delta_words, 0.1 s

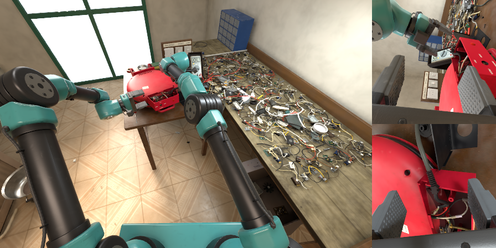R -49 562 841, -10 93 34, 49 35 -80, 80. L -232 527 649, 86 0 51, 0 100 1, 70. Camera 739, 0 75 66, 100 0 0

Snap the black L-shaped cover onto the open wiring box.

R right 0 tipaway 0 L right 0
